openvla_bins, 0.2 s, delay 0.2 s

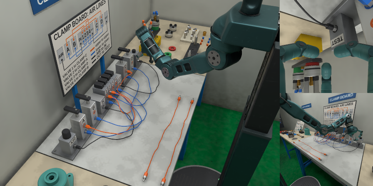R 29 -249 1622, -22 18 96, -90 -42 -13, 29, tips 0 -22 136, 20 11 137, -20 11 137. Base. Camera 973, 0 -77 -64

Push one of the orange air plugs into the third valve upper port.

128 117 119 128 128 128 49 128 128 128 128 128 128 128 128 128 128 128 128
